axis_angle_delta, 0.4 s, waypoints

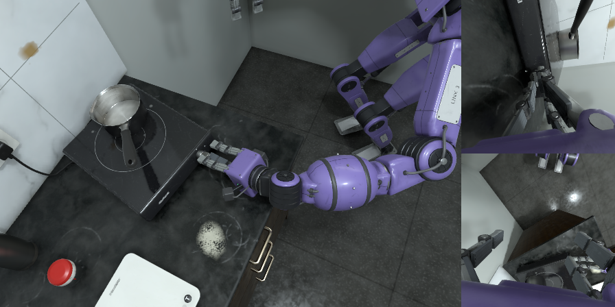R 574 -46 276, 0 0 -100, 0 100 0, 128. L 768 227 46, 52 -78 -36, 20 -30 93, 11. Camera 754 658 841, -4 -47 -88, -94 32 -13

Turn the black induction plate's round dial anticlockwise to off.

right position: 0.0 0.0 0.0
left position: 0.1 -0.1 0.3; rotation: -0.51 0.78 0.36 14.8; gripper: 1.1
